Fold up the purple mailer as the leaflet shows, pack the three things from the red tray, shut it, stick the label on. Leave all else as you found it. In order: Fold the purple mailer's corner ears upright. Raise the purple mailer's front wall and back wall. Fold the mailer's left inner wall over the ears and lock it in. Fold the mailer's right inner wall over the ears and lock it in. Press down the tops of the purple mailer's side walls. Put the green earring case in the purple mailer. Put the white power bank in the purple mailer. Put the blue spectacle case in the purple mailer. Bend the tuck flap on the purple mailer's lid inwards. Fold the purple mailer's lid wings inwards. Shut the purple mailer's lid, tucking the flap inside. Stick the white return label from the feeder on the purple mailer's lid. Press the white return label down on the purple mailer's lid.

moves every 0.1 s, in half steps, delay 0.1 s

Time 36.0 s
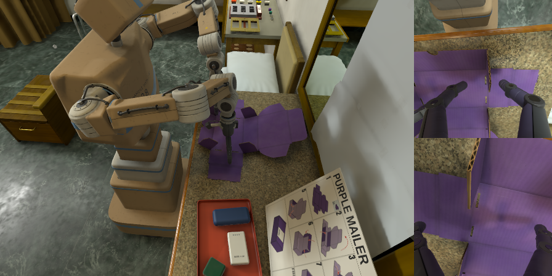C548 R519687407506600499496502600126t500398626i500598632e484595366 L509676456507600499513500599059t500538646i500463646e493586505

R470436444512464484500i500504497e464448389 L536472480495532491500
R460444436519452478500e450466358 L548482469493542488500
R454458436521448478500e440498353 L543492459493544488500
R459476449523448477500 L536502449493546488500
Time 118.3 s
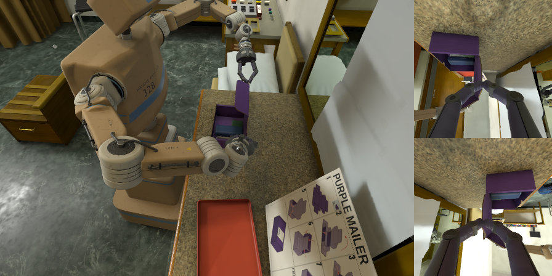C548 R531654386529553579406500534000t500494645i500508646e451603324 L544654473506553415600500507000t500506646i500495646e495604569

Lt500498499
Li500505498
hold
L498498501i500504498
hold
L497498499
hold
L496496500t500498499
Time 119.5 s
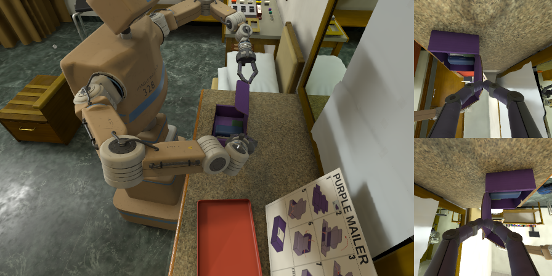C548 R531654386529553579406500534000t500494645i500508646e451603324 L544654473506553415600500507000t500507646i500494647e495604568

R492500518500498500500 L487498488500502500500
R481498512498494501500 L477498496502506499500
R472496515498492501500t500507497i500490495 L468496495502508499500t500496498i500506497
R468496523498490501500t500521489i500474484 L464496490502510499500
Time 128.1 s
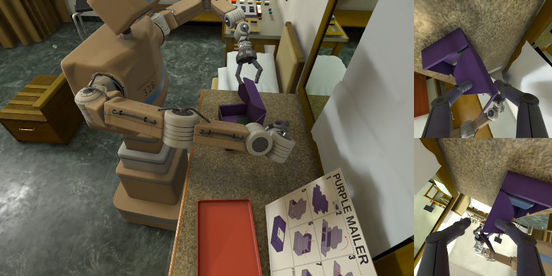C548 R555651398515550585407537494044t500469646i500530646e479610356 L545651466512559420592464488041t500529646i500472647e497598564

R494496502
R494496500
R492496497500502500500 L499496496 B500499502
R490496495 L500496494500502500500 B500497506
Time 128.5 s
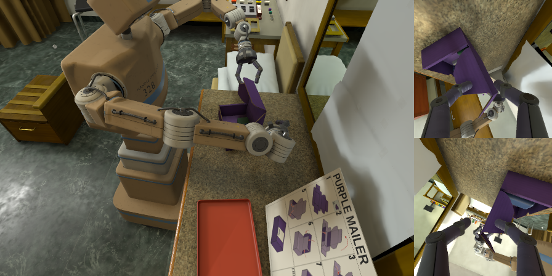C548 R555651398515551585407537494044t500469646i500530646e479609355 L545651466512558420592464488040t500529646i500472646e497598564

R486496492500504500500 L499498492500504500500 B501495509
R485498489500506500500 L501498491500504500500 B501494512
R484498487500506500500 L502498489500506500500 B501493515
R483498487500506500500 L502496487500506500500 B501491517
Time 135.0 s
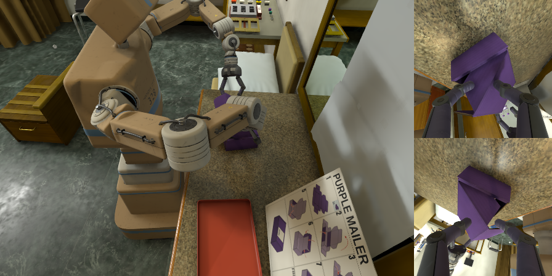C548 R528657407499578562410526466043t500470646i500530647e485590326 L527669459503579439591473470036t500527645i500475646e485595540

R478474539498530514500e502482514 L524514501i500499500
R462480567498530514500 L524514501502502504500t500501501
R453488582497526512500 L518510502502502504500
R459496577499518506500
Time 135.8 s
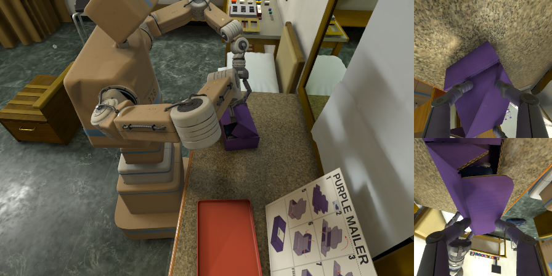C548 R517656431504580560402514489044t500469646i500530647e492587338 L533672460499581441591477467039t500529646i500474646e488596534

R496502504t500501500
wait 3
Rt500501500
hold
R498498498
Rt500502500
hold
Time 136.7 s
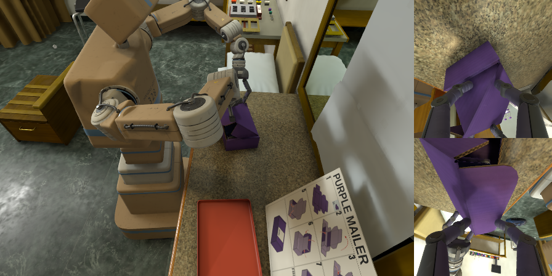C548 R517656431504580560402514489043t500469646i500530647e492588339 L533672460499581441591477467039t500529646i500474646e488596534

hold
R498506498t500496500i500505500 L492502501496502486500e494500515
R496512498t500494500 L486504500491504471500
R496514498500498500500 L482504500488504465500
R496514498500498498500t500496499 L482502500488504467500
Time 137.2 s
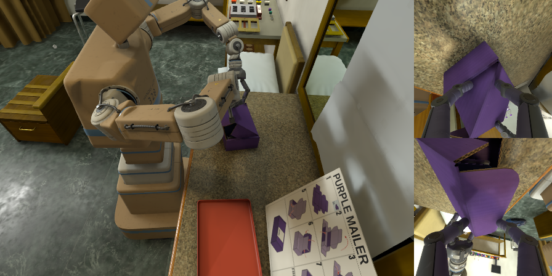C548 R517658431504580560402514488052t500464646i500534647e492589339 L531673460511577437586461467040t500530646i500474646e485597541

R500518500501498492500i500502500 L488500499493502479500
R504522500504498483500 Li500499501
R506524499507500473500t500501500 L498498498500500498500
R506524499508500469500t500502500i500495499e500522484
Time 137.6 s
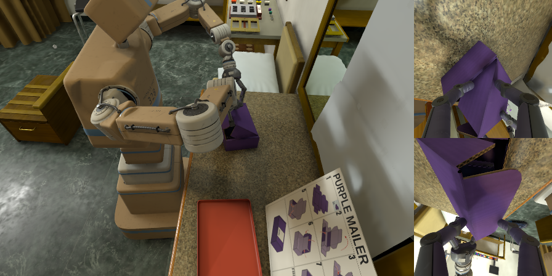C548 R518663431512577562404525488057t500462645i500536646e493592337 L530673460518574435581452467037t500529646i500476646e483598545

R512522499507500473500t500506500i500490499
R516520500506498481500 Li500496501
R518520502503500490500t500506500i500491499
R516518502502500496500i500492499 Li500495501
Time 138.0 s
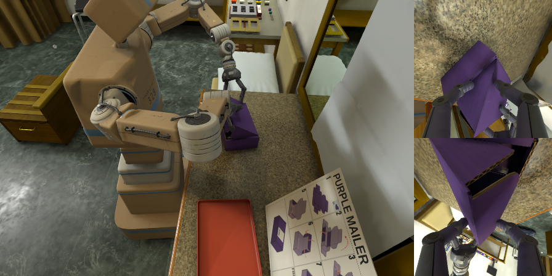C548 R521667432522572566409539488049t500465645i500532646e493596335 L530673460518574435581451467037t500529646i500475646e483598545

R508518501501500494500 Li500494501
R502516500503500492500i500494499 Li500494501
R498514498502500496500t500501500i500497500 Li500493501
R498514498498502504500t500499500i500498500
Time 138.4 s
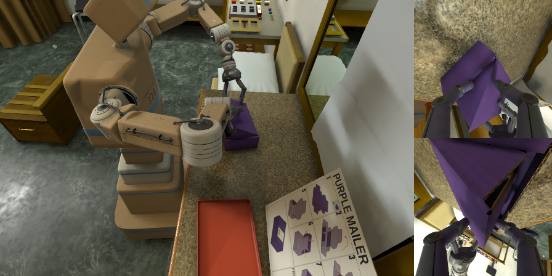C548 R522670432525570567411543488046t500467645i500530646e494599334 L530673460518574435581451467038t500529646i500475646e483598545

R498510498495502513500i500499500
R496508500494502519500 Li500493502
R494504499493502523500t500500501i500498499 Li500492502
R490502499493502523500
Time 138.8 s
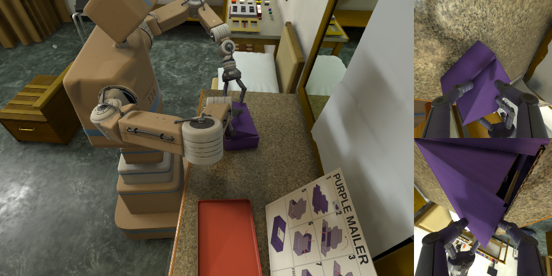C548 R521672432518575564406533488053t500465645i500534647e495599337 L530672460518574435581451467039t500529646i500474646e483598545

R484502498493502523500 Li500492502
R480502498494500521500t500501500i500498500 Li500491502
R482502498
R488500499499500506500i500503501 Li500491502
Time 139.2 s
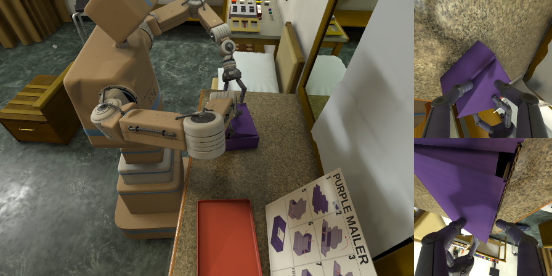C548 R518673431510578561403521488054t500461646i500532646e495598338 L530672460518573435581451467039t500529646i500473646e483598545

Rt500506499 Li500491502
hold
R492500499498498504500t500508500 Li500490502
R482504498497498512500t500508500
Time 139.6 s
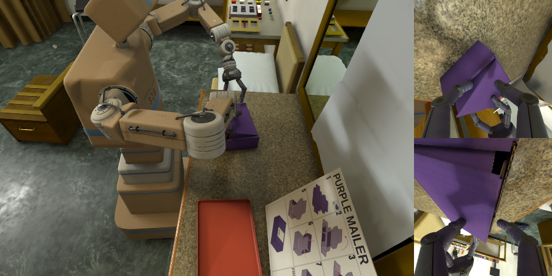C548 R518673431509579561403520488056t500461646i500534647e495598338 L530672460518573435581451467039t500529646i500473646e483598545

R473506497495500523500t500508500
R471510497495500529500t500507499
R476510499495500529500e508502517 Li500490502
R484512498497500523500 Li500489502
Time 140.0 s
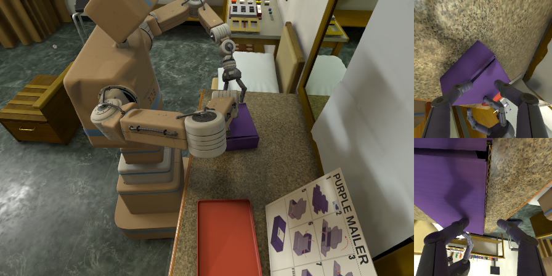C548 R513675431495581559401503488050t500467646i500534647e496598340 L530672460518573435581451467039t500529646i500473647e483598545

R490512499498500514500 L496500502
R494512499499500508500t500501500 L494486517
R496504498t500499500 L492472533500498502500i500489501
R496490498 L493472541504486514500i500497500
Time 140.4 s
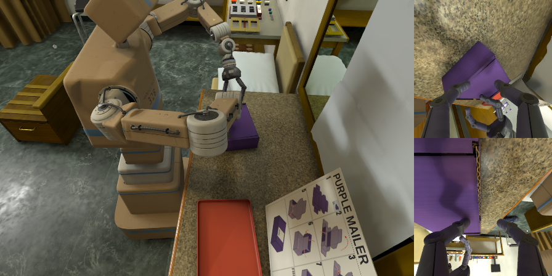C548 R512676431490580559401497487049t500468645i500534647e497599341 L530671462518574435581451467047t500529646i500466648e482598546

R496470496t500499501 L493482541505474526500i500506499
R501452490t500498501 L493490541508466533500i500508499
R502446480 L493492543508466535500
R505446453t500498500 L493494543508464535500
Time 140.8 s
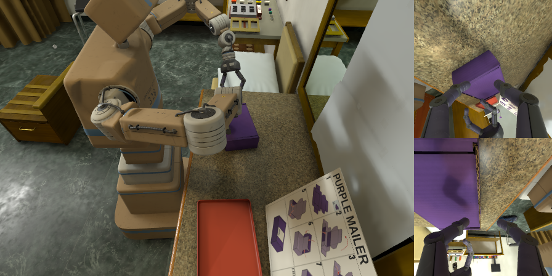C548 R512669428490581558401496488051t500466646i500534647e495595339 L528668472515580442595472485042t500529646i500470647e478593550

R506450435 L491496545508464535500
R504466449 L491496545508464535500
L491496541508468533500
L493496529507480521500
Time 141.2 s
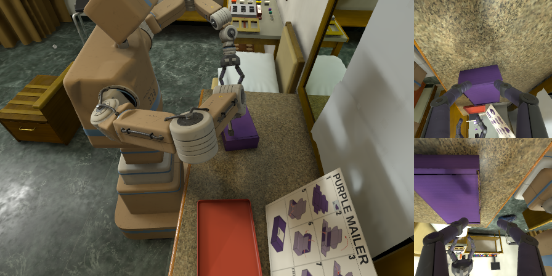C548 R513662419490581558401496488053t500464646i500534647e490592332 L527667482508586449599497510041t500529646i500471647e477592551

hold
L498498500i500501500
L498498498500500500500
hold
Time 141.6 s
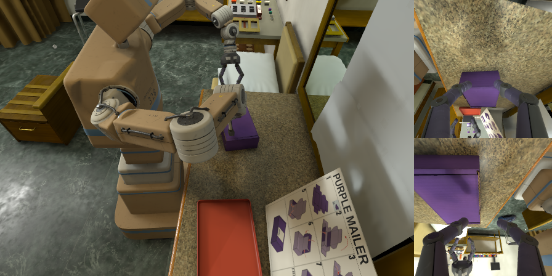C548 R513662419489581558401496487053t500464646i500534647e490592332 L527667483506587450599500513041t500529646i500471647e477591550

B493495494
B482487484
B470478472
B460472464
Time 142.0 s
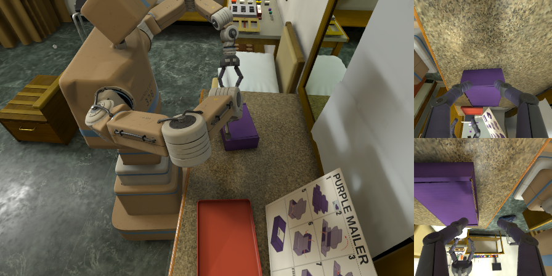C548 R506662411492581558400496492053t500464646i500534647e479591323 L523668474504586450600500509041t500529646i500472647e475591543

B453467458
B451466456
B453467456
B458471461
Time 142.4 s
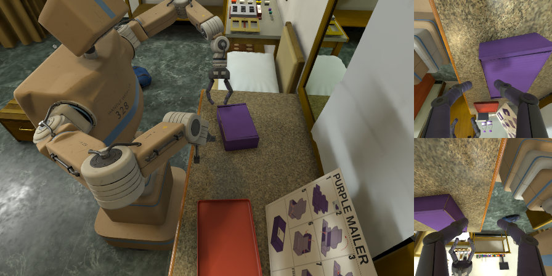C548 R482662385499581559400496504053t500464646i500534647e445592302 L506667445498587450600500496041t500529646i500472647e469591520

B468477471
B478484480
hold
hold
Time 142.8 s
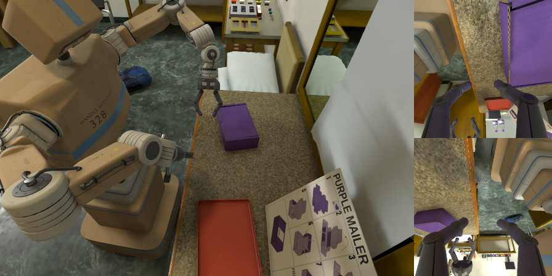C548 R469662373503581559401496510053t500464646i500534647e428592294 L497667432495587450599500490041t500529646i500472647e465591510

hold
hold
hold
hold
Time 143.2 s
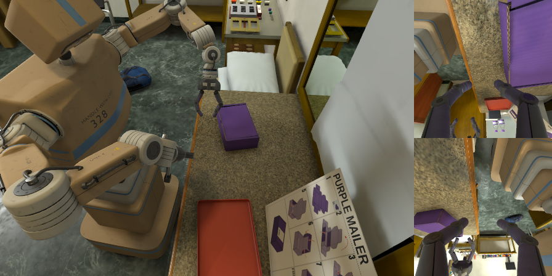C548 R470662374503581559401496510053t500464646i500534647e427592294 L498667433495587450599500490041t500529646i500472647e465591509

hold
R497498492503502501500t500501500i500498500 L501498504t500498500i500502500
R493500456515516507500t500511500i500494500 L511496526500494500500t500494500i500506500
R486500414531530514500 L523492551500490500500
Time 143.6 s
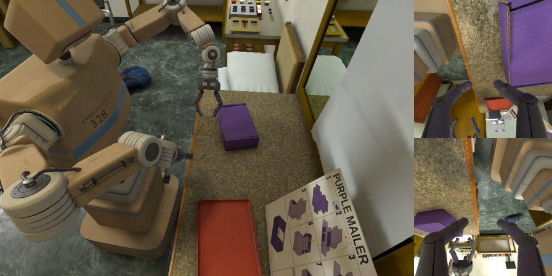C548 R470662372503580560401495512051t500465646i500533647e427592293 L498667434495587450600500490038t500528646i500473647e465591509

R483502394538538518500t500505500i500494500 L528490560500488500500t500494500i500506500
R484504391541540519500t500502500i500494500 L531492563500486500500t500496499i500506498
R488506396540538517500t500506499i500492498 L531494563500486500500t500489496i500516494
R487508394540540517500t500501500i500498500 L535494566502486499500t500496499i500506498
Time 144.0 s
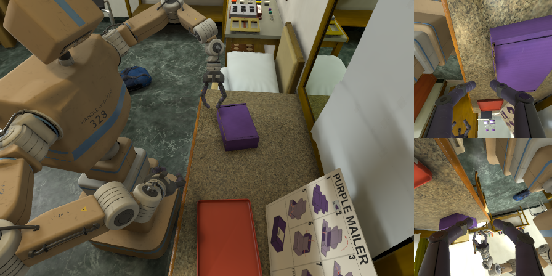C548 R467662351513561578409476534035t500474646i500526647e408604276 L505666446499586450600500500023t500520646i500481646e462592516

R489508398541540519500 L533492567502486499500t500493498i500510497
R489508400541540519500t500498500i500501500 L532492565500486500500t500505502i500493503
R493510403540538517500 L532494565500486500500t500505502
R493510405538538518500 L530494559500488500500
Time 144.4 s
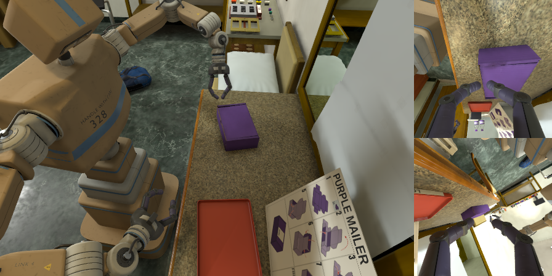C548 R466664330531540587426452548032t500475646i500524646e388614270 L512665460504586450600501510014t500516645i500486645e459592520

R496510406538538518500 L517494536502492499500
R496512406540540517500 L505496515
R498512405540540517500 L499498503
R499512409540540517500
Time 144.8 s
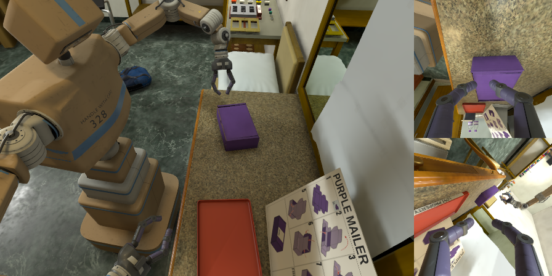C548 R466667306554518582451427548032t500475646i500524646e377620269 L516665466507587451599500515022t500520646i500481646e458593522

R503510414540540517500
R504510416540540517500
R506510417540540517500
R507510419540538515500
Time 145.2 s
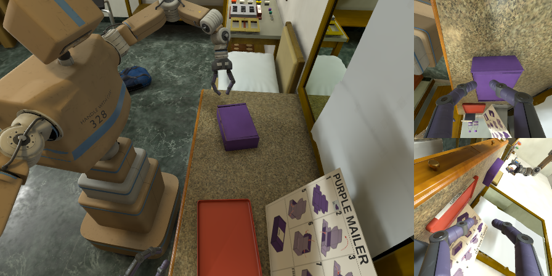C548 R467670287573507568475410536032t500475646i500524646e379629271 L516665466507587451599500515022t500520646i500481646e458593521

R511512417539536514500
R513514419534532511500
R515518418531530510500
R514520421529530511500
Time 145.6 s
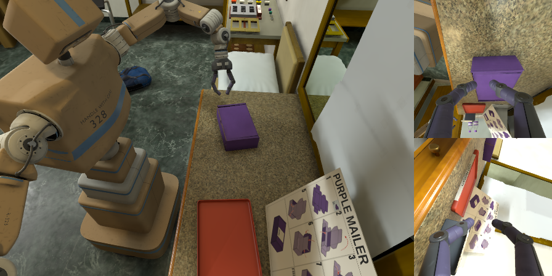C548 R469673269586501551490402518032t500475646i500524646e382643275 L516665466507587451599500515022t500520646i500481646e458593521

R513524419530532513500
R513522423529530511500
R509512454519520506500
R507504483
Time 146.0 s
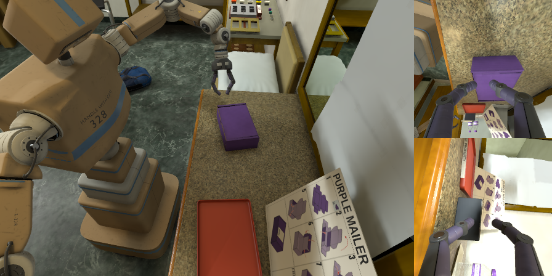C548 R471678254594500535500400501032t500475646i500524646e384651280 L516665466507587451599500515022t500520646i500481646e458593521

hold
hold
hold
hold
R499494503
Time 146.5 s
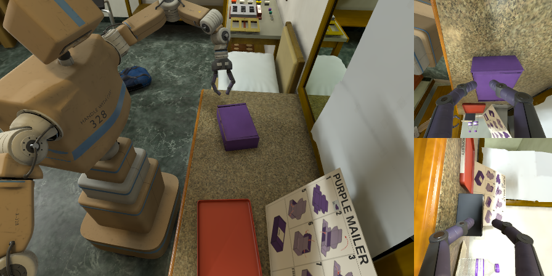C548 R472678253594500533500400500032t500475646i500524646e385651280 L516665466507587451599500515022t500520646i500481646e458593521

R501492504 L499498503
hold
hold
hold
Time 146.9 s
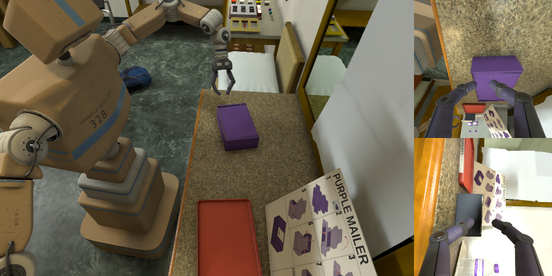C548 R472677253594500533500400500032t500475646i500524646e385651279 L516665466507587451599500514022t500520646i500481646e458593521

R509496507t500504500i500496500 L497498503
R519496510
R526496512t500504500i500496500
R526496512t500504500i500496500
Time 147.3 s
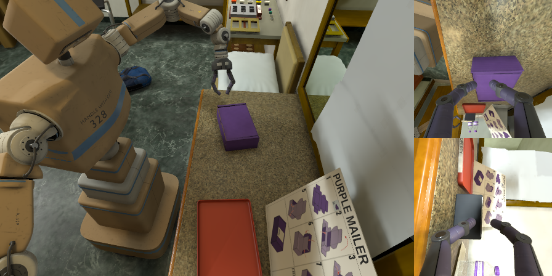C548 R476678255594500533500400500024t500479646i500521646e386650279 L516665467507587451599500515022t500520646i500481646e458593522

R526496514t500504500i500496500
R523496511t500504500i500496500e520500503
R513496508t500504500i500496500e517502505
Rt500504500i500496500
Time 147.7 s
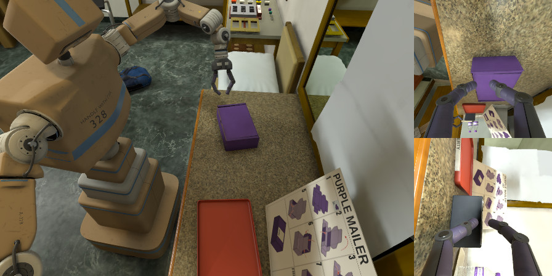C548 R481677257594500533500400500016t500484646i500517646e388650280 L516665467507587451599500515022t500520646i500481646e458593522

Rt500504500i500496500
Rt500504500i500496500
R499496503t500504500i500496500
Rt500504500i500496500
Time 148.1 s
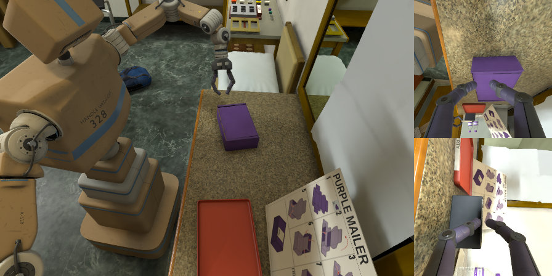C548 R481678257594500533500400500006t500489646i500512646e389650280 L516665467507587451599500515022t500520646i500481646e458592522

Rt500504500i500496500
Rt500504500i500496500
Rt500504500i500496500
R499494503t500501500i500499500
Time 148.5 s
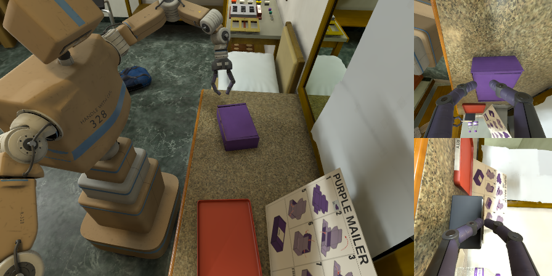C548 R481678257594500533500400500000t500493646i500509647e389650280 L516665467507587451599500515022t500520646i500481646e458592522

R496484501t500503498i500494497
R495470504t500506497i500490495
R491448510t500509495i500488494
R485434518
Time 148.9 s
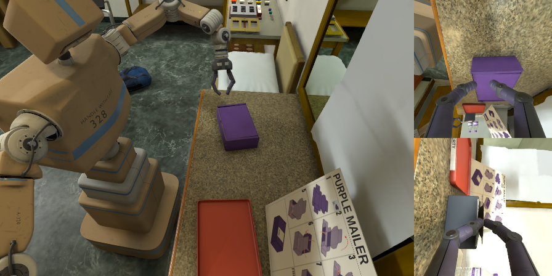C548 R480672257594500533500400500000t500494646i500507646e385643276 L516665466507587451599500515022t500520646i500481646e458592522

R487442541499498503500
R497460569499496503500
R513476606499494504500
R523486634499492504500
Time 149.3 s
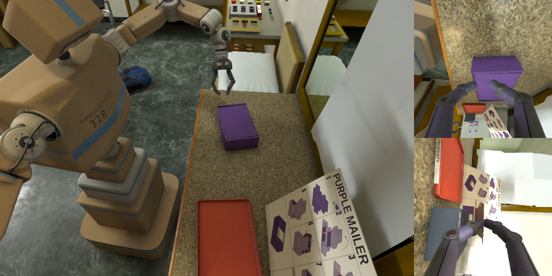C548 R480664270594501534501400500000t500494645i500507646e376627270 L516665467507587451599500515022t500520646i500481646e458592522

R527488652499492504500
R528492654499492504500
R527494652499492504500
R530496653499492504500
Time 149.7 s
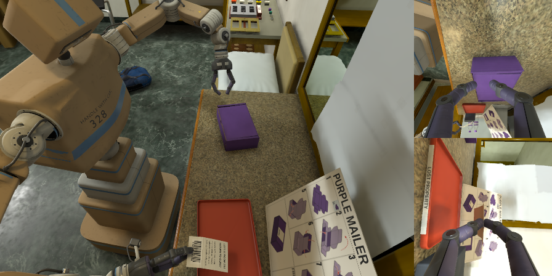C548 R486663301592504538504400500000t500494645i500507646e377625270 L516665467507587451599500515022t500520646i500481646e458592522

R532496661500492506500e557536509
R533496662500492506500e574544516
R533496662499492504500e586552526
R535498662499492504500e595560540
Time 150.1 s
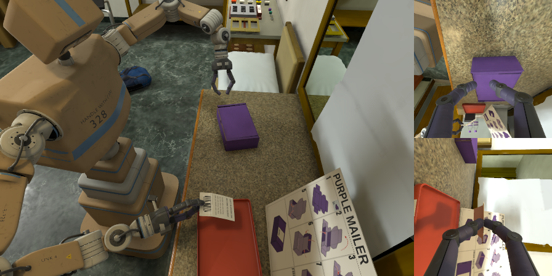C548 R494663335590508543508400501000t500494645i500507646e390634273 L516665467507587451599500515022t500520646i500481646e458593522

R536498664499494504500e604562554
R536498659499494504500e608560569
R536498657501494504500e606554583
R536498653500494506500e602546593
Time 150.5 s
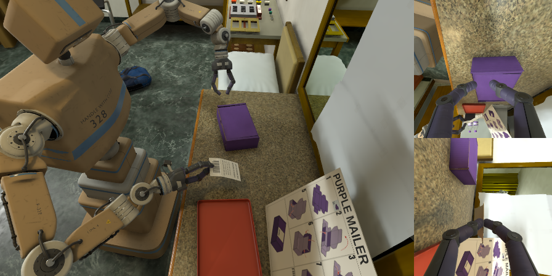C548 R502663369587510547511401501000t500494645i500507646e412647287 L516665467507587451599500515022t500520646i500481646e458592522

R535500645500494506500e591534599
R535498632499494504500e581522600
R535498621499494504500e568514599
R535500615499496504500e558508600
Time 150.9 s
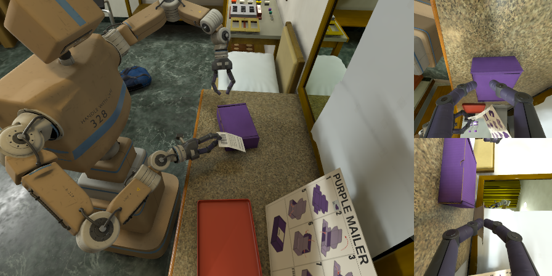C548 R510664398585513551514401502000t500494645i500507646e429653308 L516665467507587451599500515022t500520646i500481646e458593522

R534502605501496504500e548502597
R532504601501496504500e541498596
R533504590501496504500e531496591
R530502578e524494583
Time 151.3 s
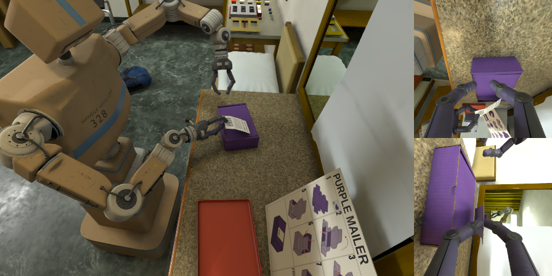C548 R517664420583515554516401503000t500494645i500507646e438653328 L516665467507587451599500515022t500520646i500481646e458592522

R519502546501498502500e513496553
R507502514
hold
hold
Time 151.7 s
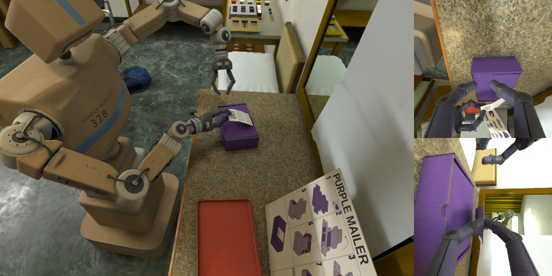C548 R519665427582516555517401503000t500494645i500507646e439652335 L516665467507587451599500515022t500520646i500481646e458592522

hold
hold
R498498494
R497500492
hold
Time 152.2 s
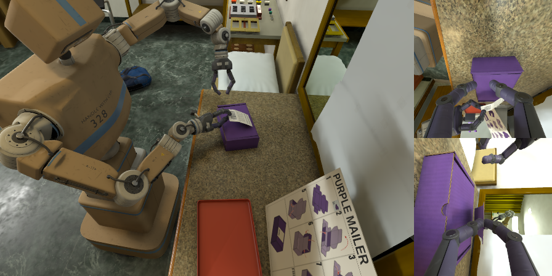C548 R519665426582516555517402503000t500494645i500507646e439653334 L516665467507587451599500515022t500520646i500481646e458592522

hold
R497498499 L500498489
R499508498499500503500 L511498441
R499520498499500509500 L524500391
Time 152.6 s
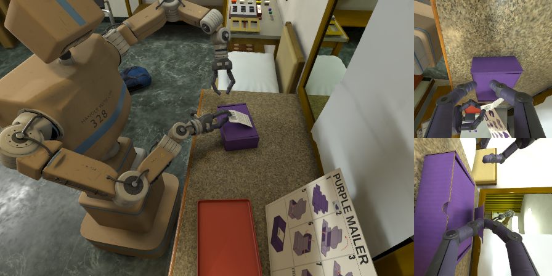C548 R519666426582516555517402503000t500494645i500507646e439653334 L516665466507587451599500515022t500520646i500481646e458593521

R499520496498500518500 L538502376
R497514499497500527500 L550506386
R497506499495500534500 L566510412
R496504501495500538500 L579514429
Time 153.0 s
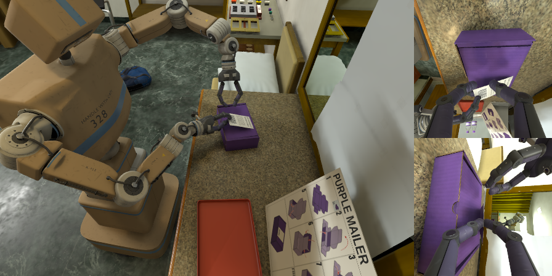C548 R520670426580526555528404504000t500494645i500507646e439652334 L524666444506587451599501514022t500520646i500481646e468594503

R499504498493500539500 L562520443
R499504496494500536500 L534526458499500496500
R496502499496500525500 L513528476
R494500500498500511500 L502526493
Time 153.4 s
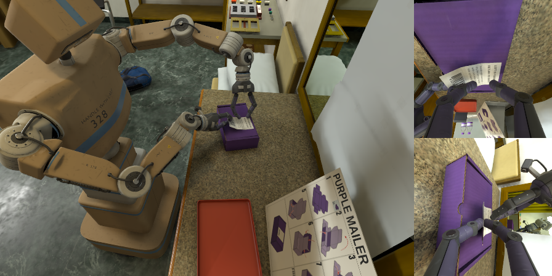C548 R520672426569550553554416507000t500494645i500507646e443647340 L537672431506587450599501514022t500520646i500481646e474603478

R496496499 L497526499
L496524499
Rt500508496i500490496 L494520500
Li500499501
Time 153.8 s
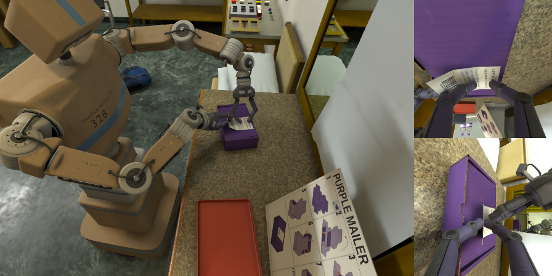C548 R519673426568552552557418508000t500494645i500507646e443647340 L538675430507586450599500514022t500519646i500481646e474605478

Lt500497499i500504499
Lt500494498i500509498
Rt500507497i500492497 L492518501t500491497i500514496
R500494500t500502499i500497499 Li500510497
